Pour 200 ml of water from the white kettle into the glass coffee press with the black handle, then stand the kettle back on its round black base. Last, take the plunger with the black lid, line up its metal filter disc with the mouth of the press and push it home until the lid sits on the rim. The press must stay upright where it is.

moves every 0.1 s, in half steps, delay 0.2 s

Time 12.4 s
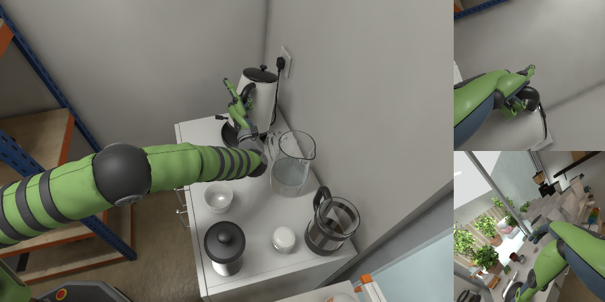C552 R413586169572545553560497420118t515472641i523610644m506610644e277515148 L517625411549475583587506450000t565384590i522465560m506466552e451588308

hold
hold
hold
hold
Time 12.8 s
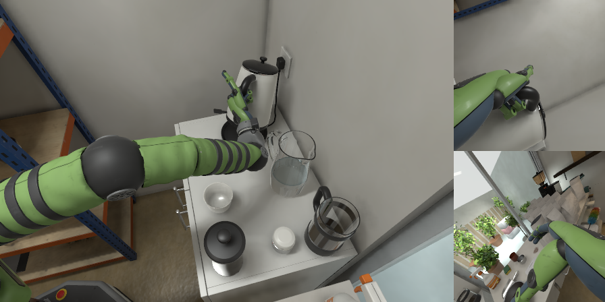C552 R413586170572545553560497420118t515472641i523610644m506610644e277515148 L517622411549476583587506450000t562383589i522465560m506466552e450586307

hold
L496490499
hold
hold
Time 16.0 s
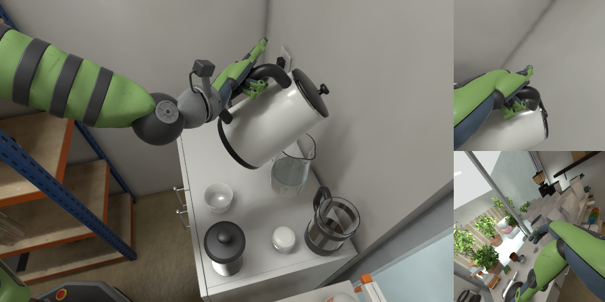C552 R413586170572545553560497420118t515472641i523610644m506610644e277515148 L525581346595531506507499400000t560383589i522465559m505465552e392518305

L506530448502520538500
L506532450502520538500
L506534453502520538500
L506534456504520537500
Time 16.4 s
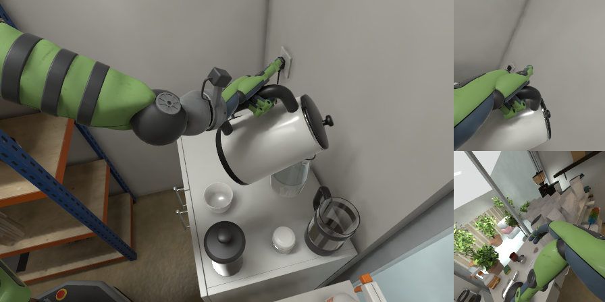C552 R413586170572545553560497420118t515472641i523610644m506610644e277515148 L527589335585552494494498400000t560383589i522465559m505465553e393518304

L506536459505520538500
L506538462508520538500
L508540466508520538500m500497499
L509542470509520537500
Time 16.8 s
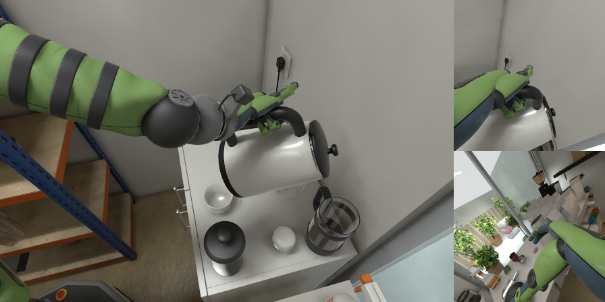C552 R413586170572545553560497420118t515472641i523610644m506610644e277515148 L529597327572568485483497402000t560383589i522465559m505464554e398519301

L511542474509520537500
L511540480511518535500
L507532484508516530500
L504522490506512523500t501500500
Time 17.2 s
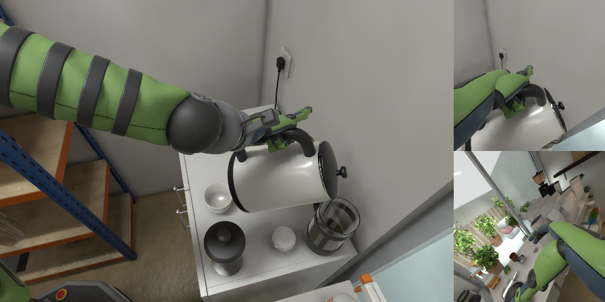C552 R413586170572545553560497420118t515472641i523610644m506610644e277515148 L530606322557580481473496404000t560383589i522465559m505464554e403522299

L500506494t504502501m500497498
Lt508503501
L496490499504500504500t510504502
Lt509504501
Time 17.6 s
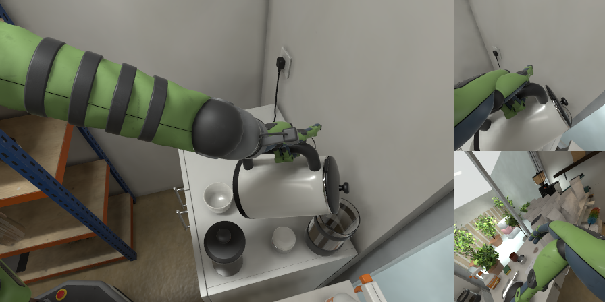C552 R413586170572545553560497420118t515472641i523610644m506610644e277515148 L532612320545587479466495406000t563383590i522465559m505464555e409525298

L494490500503500506500
hold
hold
hold
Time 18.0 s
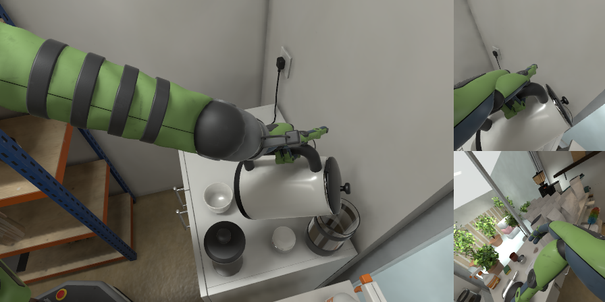C552 R413586170572545553560497420118t515472641i523610644m506610644e277515148 L532612320544588480466495406000t573388591i522465559m505464555e409525298

L499490499504500507500
L501490499506500511500
L504490499507502515500
L504492499506502517500
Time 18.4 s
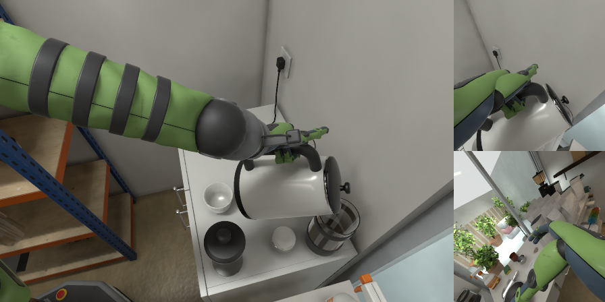C552 R413586170572545553560497420118t515472641i523610644m506610644e277515148 L532612320542588480467495406000t573388591i522465559m505464555e410526298

L503492500506502517500
L504492499507502515500
L504490499507500515500
L506490497507500515500
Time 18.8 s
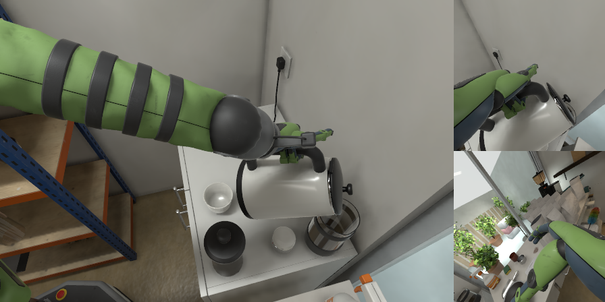C552 R413586170572545553560497420118t515472641i523610644m506610644e277515148 L533613320536592482466495406000t573388591i522465559m505463555e413527297

L507488498506500517500
L506486497506502517500
L506486497506502517500
L507482496507500515500
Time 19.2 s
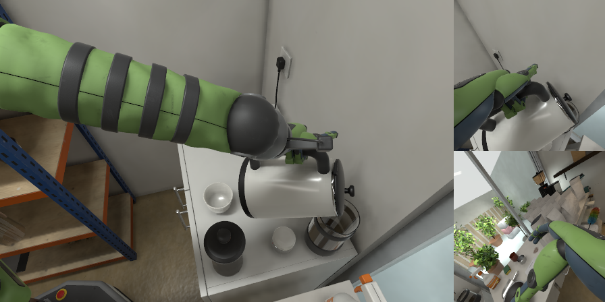C552 R413586170572545553560497420118t515472641i523610644m506610644e277515148 L534613319527595485466495406000t573388591i522465559m505463555e418531296

L507482496507500515500
L504482496506500514500
L500484497
hold
